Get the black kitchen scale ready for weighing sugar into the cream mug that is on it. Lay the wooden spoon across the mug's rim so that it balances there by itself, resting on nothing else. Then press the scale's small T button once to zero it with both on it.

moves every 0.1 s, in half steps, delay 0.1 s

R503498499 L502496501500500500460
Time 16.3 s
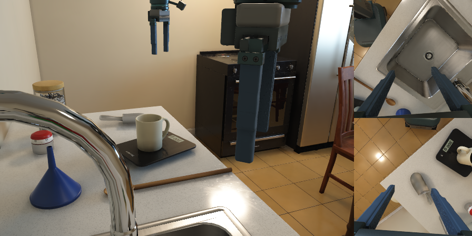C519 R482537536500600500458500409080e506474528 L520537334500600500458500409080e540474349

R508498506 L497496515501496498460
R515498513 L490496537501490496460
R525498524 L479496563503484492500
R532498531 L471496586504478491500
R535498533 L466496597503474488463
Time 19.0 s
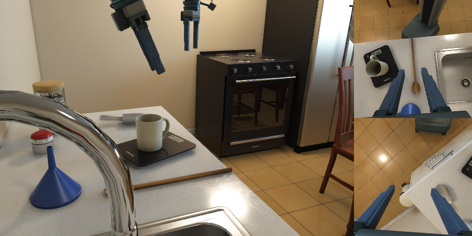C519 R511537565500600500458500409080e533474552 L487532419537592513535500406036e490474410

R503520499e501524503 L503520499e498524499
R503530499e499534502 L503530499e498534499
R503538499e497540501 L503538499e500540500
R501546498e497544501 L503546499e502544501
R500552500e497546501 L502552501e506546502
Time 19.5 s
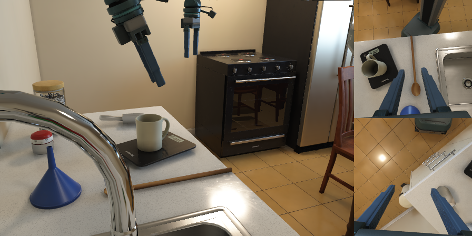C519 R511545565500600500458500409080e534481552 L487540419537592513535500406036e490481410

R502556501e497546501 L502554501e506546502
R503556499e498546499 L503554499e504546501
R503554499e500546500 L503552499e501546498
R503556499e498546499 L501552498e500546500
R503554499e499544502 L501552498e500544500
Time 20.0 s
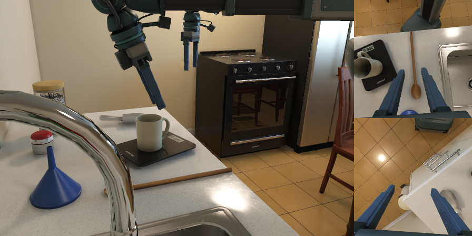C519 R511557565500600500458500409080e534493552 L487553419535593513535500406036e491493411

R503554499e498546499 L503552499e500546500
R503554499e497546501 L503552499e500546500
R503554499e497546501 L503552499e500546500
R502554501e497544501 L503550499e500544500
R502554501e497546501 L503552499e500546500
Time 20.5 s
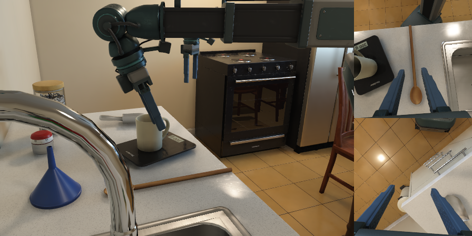C519 R511570565500600500458500409080e534506552 L487565419535593513535500406036e491506411

R503554499e497544501 L500550500e500544500
R503556499e498544499 L500552500e500544500
R501554498e498544499 L503552499e500544500
R500556500e497546501 L503554499e503546499
R503556499e497544501 L503552499e502544501
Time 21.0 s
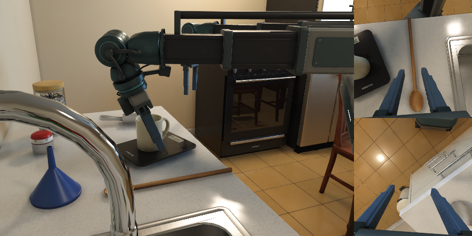C519 R511582565500600500458500409080e534518552 L487578419535593513535500406036e490518411

R503556499e500546500 L503552499e500546500
R503556499e498544499 L503552499e500544500
R502554501e497544501 L502550501e500544500
R502554501e497544501 L500550500e498544499
R503552499e497546501 L500548500e498546499
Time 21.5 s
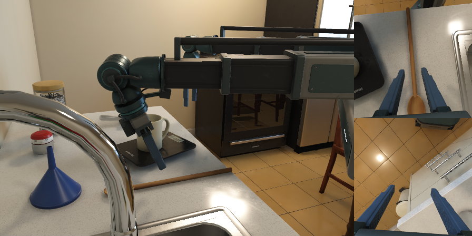C519 R511595565500600500458500409080e534531552 L487590419535593513535500406036e491531411

R503544499e498546499 L503542499e495546497
R501534498e498536499 L503532499e495536497
R500518500e497522501 L503518499e497522498
R503504499e497508501 L503504499e498508499
hold
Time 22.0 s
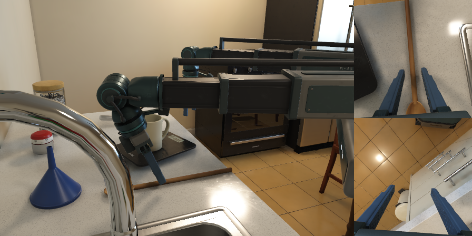C519 R511604565500600500458500409080e534541552 L487599419537592513535500406036e490541410

hold
hold
L500502500498500506500
L497508501496500514500
L499512502494500520500
L500512500493500522500
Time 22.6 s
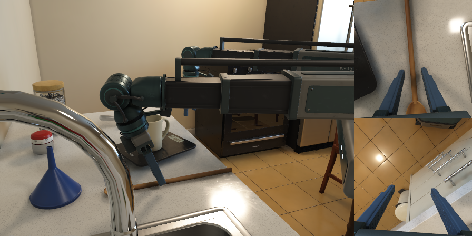C519 R512604565500600500458500409080e534541552 L486600419532594512535500406036e492541411

L502510501493500522500
L500508500492500519473
L502504501496498514500
L501500498497498508500
L501500498499500504500
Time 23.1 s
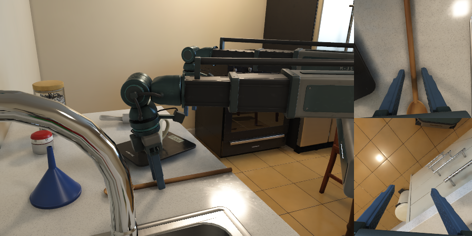C519 R512604565500600500458500409080e534541552 L486603420515599506535500407035e502541414

hold
hold
hold
R500494500 L503494499
R500484500e497488501 L503484499500500500497e499488502
R503470499e498472499 L503470499e499472502
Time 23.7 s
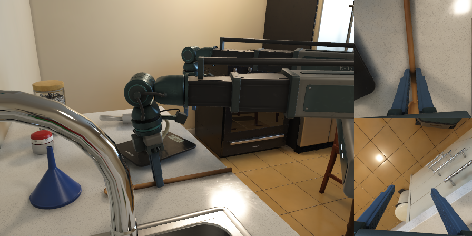C519 R511604565500600500458500409080e534541552 L486603419514599506535500406012e503541414

R503454499e500462500 L503456499e497462501
R503444499e498456499 L502444501e494456501
R502438501e497454501 L500438500e493454500
R503438499e498454499 L501438498e493454500
R503438499e498456499 L503438499e497456501
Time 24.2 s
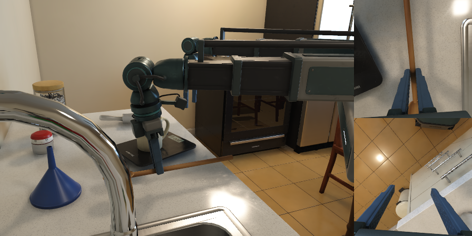C519 R511594565500600500458500409080e534531552 L486593420515599506535500406011e502531414

R501438498e498456499 L503438499e499456502
R500436500e497454501 L503438499e497454501
R502438501e497454501 L501440498e499454502
R503440499e500456500 L503440499e499456502
R503440499e498454499 L503440499e499454502
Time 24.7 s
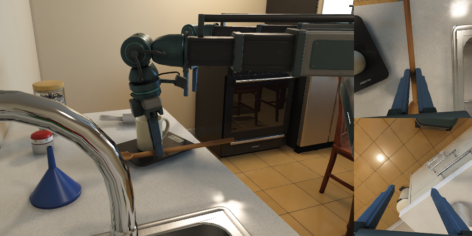C519 R511580565500600500458500409080e534516552 L486579419515599506535500406011e502516414

R503444499e498454499 L503446499e501454503
R503456499e498460499 L500458500e502460504
R503474499e497478501 L502474501e501478503
hold
hold
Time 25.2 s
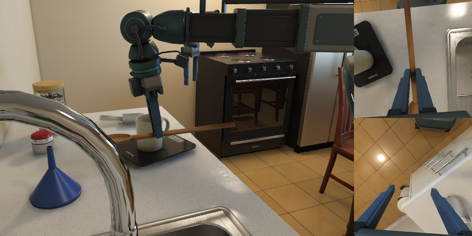C519 R512571565500600500458500409080e534508552 L486570419514599506535500406011e503508414

hold
hold
L497498522500502500500
L490498551
L484498581500504500500
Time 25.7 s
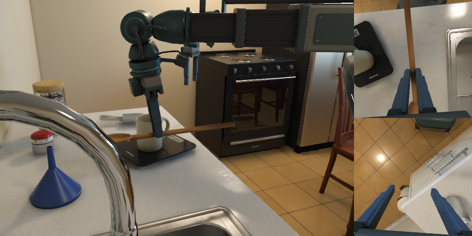C519 R512571565500600500458500409080e534508552 L486570421514599506535500406011e503508416

L479498599500506500500
L479498606500508500500
L478498608500508500500
L478498608502508501500
L477498605502506501500
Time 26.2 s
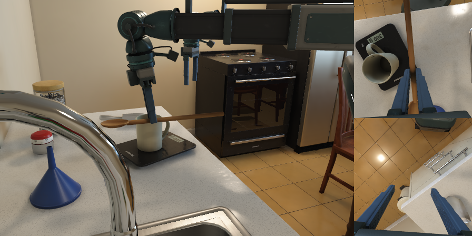C519 R511571565500600500458500409080e534508552 L480570446515599504529500404011e496508438

L485496584500504500500
L490496558500504500500
L495496528
R501496498 L499496509
hold
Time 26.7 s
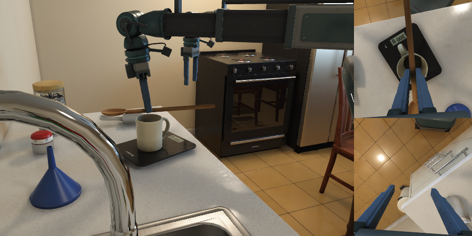C519 R512571565500600500458500409080e534508552 L476570466514599503525500403011e491508455

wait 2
R503498499 L503498499
R503506499e497510501 L503506499e498510499
R501518498e497522501 L503518499e498522499
R500526500e497528501 L501526498e498528499
R500520500e497524501 L501520498e498524499
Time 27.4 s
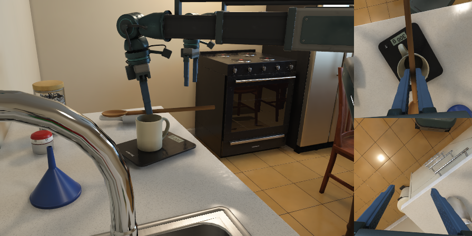C519 R512573565500600500458500409080e534510552 L476572466514599504525500403011e491510455

R503506499
hold
hold
hold
L503496499500500500517
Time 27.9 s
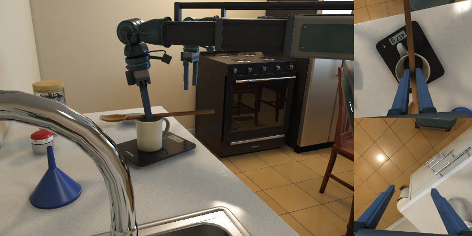C519 R511576565500600500458500409080e534513552 L476575466514599504525500403011e491513455

hold
hold
hold
hold
hold
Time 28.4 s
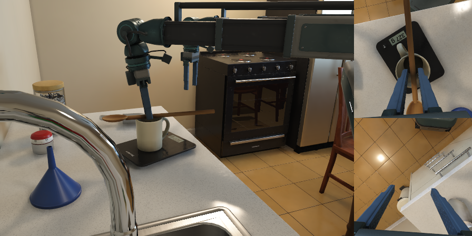C519 R511576565500600500458500409080e534513552 L476575466514599504525500403028e491513455

L501498498497500501500
L501498498492500502500
L503498499483502500500
L503494499474502502500
L500492500467502502500
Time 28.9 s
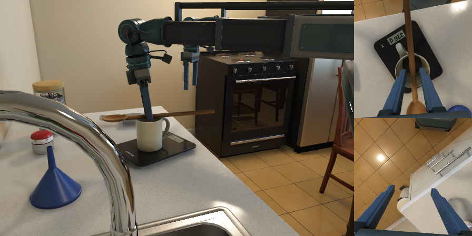C519 R511576565500600500458500409080e534513552 L476575466514599497525494403028e491513458

L500486500466502501500
L505482503466504501500
L510478514467502502500
L518476531470502502472
L526480554477502502500
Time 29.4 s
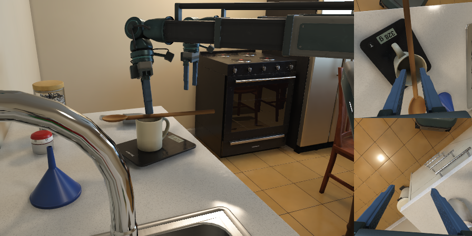C519 R511576565500600500458500409080e534513552 L477572467512594468523466409028e492513475

L534486571487502501500
L542492581
L540496577
L532496563
L519496539
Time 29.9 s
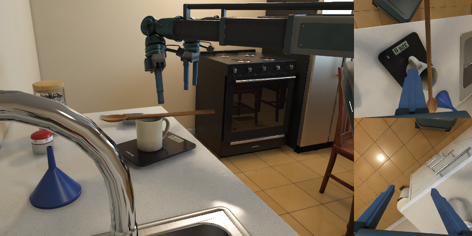C519 R512576565500600500458500409080e534513552 L485570485511590458522456413000e499513497

L510498517
hold
L501496498500500500500
L501496498
R501500498 L501500498
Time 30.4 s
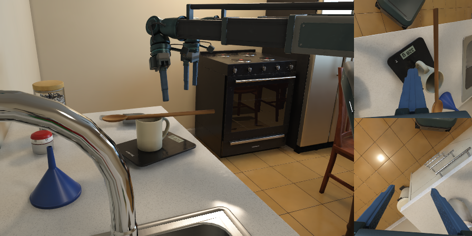C519 R512576565500600500458500409080e534513552 L488570491511590458523456413000e501513501

R501508498e497512501 L501508498e497512501
R501524498e497526501 L501524498e497526501
R501538498e497540501 L501538498e498540499
R501550498e497546501 L501552498e501546496
R501556498e497546501 L503556499e503546492
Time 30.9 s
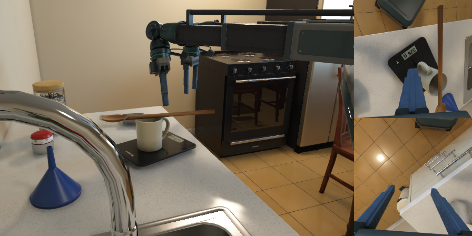C519 R512581565500600500458500409080e534518552 L488575491511590458522456413000e501518502

R501554498e497546501 L503554499e501546496
R503556499e497544501 L501552498e499544497
R503554499e497544501 L501550498e498544499
R501554498e497546501 L501550498e498546499
R501550498e497546501 L501548498e499546502
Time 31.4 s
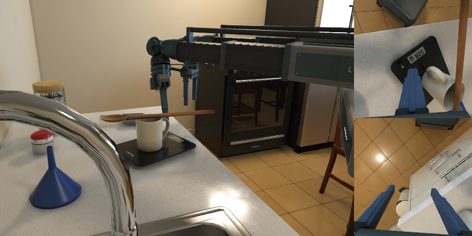C519 R512594565500600500458500409080e534531552 L488588491511591459523458412000e502531501

R501542498e497544501 L501538498e496544507
R501526498e497528501 L503522499e497528508
hold
R503494499
hold
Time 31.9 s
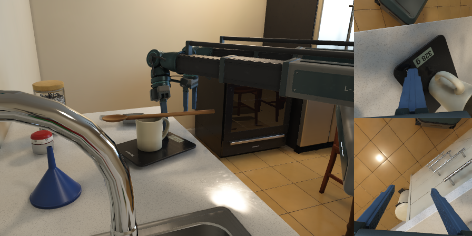C519 R511603565500600500458500409080e534540552 L488596491511590457522456413000e501540502

hold
hold
L501500498504500501500
R501496498 L500504500509500501500
L500506500511500502500
L501504498509500504500
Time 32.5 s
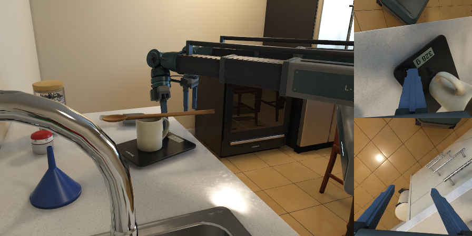C519 R512602565500600500458499409080e534539552 L488597491511591460523459412000e501539500

L501502498508500503500
L501502498508500503500
L501502498506500502500
L501500498506500502500
hold
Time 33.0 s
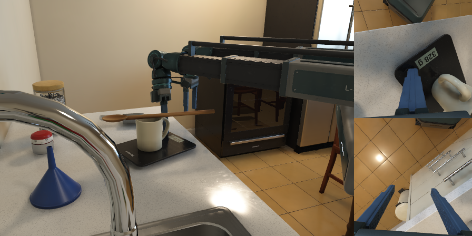C519 R512602565500600500458499409080e534539552 L488599491509594467523466409000e503539496

L501498498
hold
hold
hold
hold
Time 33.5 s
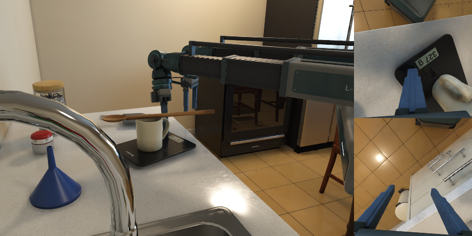C519 R512602565500600500458499409080e534539552 L488599491508594468523467409000e503539496

hold
hold
R501494498 L501494498
R501484498e500488500 L501484498e499488502
R501470498e500472500 L501470498e499472502
R501454498e500462500 L501454498e498462503
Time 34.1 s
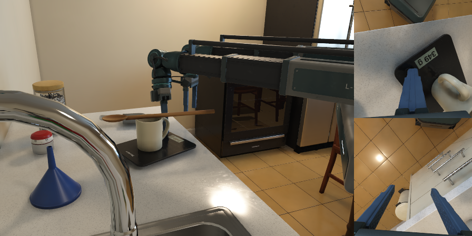C519 R511601565500600500458499409080e534538552 L488597491508594468523467409000e503538496

R501442498e499454502 L501442498e496454507
R503436499e499454502 L501436498e496454509
R503438499e499454502 L503438499e497454508
R501438498e499454502 L503440499e497454505
R501438498e497456501 L501440498e498456503
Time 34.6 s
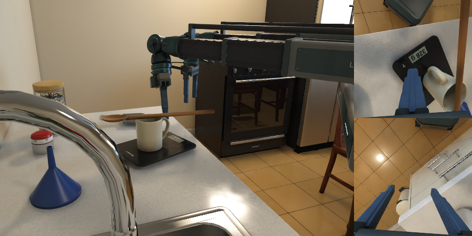C519 R512589565500600500458499409080e534527552 L488585491509594466523465409000e503527497

R501440498e499456502 L501442498e497456501
R501438498e499456502 L501440498e496456502
R501438498e499454502 L501440498e499454502
R501444498e499454502 L501448498e499454497
R503458499e499462502 L501462498e502462494
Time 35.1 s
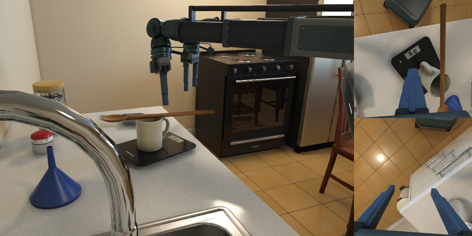C519 R511575565500600500458499409080e534512552 L488571491508594467523466409000e503512496

L502480497
hold
hold
hold
hold
L500500514506500502540
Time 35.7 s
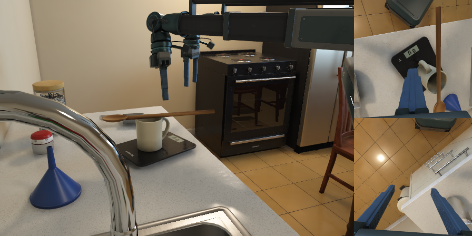C519 R512573565500600500458499409080e534510552 L488569491508594468523467409000e503510496

L494504530514500504540
R501496498 L490508547522500507540
L488510554527500506540
L486508560529500507540
L484504559529498507540
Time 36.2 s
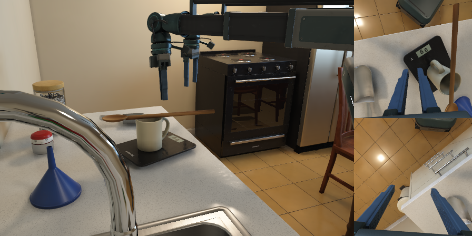C519 R512573565500600500458499409080e534510552 L486571500505598481524481405026e503510496

L489500548524498507539
L492498533518500505500
L497496515
hold
hold
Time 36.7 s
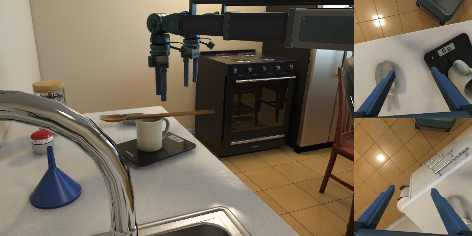C519 R512573565500600500458499409080e534510552 L483572511500600499525499403079e503510496

hold
hold
hold
hold
hold
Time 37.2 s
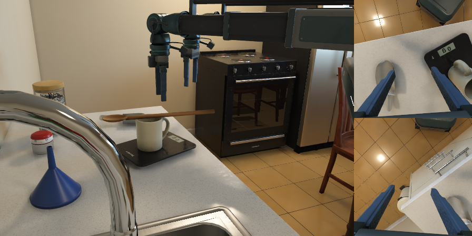C519 R512573565500600500458499409080e534510552 L483573511500600499525499403079e503510496

hold
hold
hold
hold
hold
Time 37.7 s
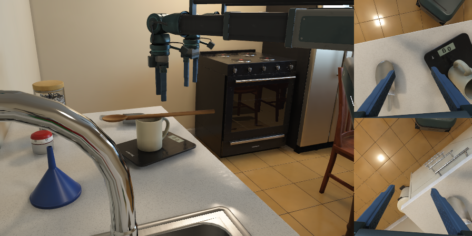C519 R512573565500600500458499409080e534510552 L483573511500600499525499403079e503510496

done
